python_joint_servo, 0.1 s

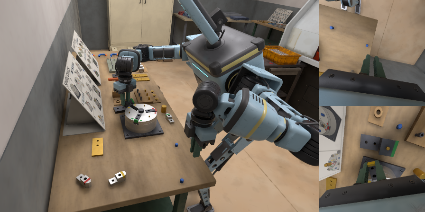R joints 110 23 -78 92 83 -98 128, 527 -80 83, 0 2 -100, -86 -50 -1, 20. L joints 135 85 -88 120 -79 105 37, 379 427 182, -1 0 -100, 1 100 0, 12. Torso joints 380. Base. Camera 672 862 661, -29 -80 -53, -95 29 8
right.servo_j([1.928, 0.399, -1.366, 1.609, 1.440, -1.705, 2.228])
right.gripper.move(0.020)
left.servo_j([2.358, 1.480, -1.542, 2.102, -1.386, 1.831, 0.638])
left.gripper.move(0.012)
torso.move(0.380)
base.move(0.000, 0.000, 0.000)

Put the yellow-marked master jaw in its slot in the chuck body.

right.servo_j([1.929, 0.393, -1.366, 1.615, 1.437, -1.705, 2.240])
right.gripper.move(0.015)
left.servo_j([2.358, 1.481, -1.542, 2.102, -1.387, 1.830, 0.637])
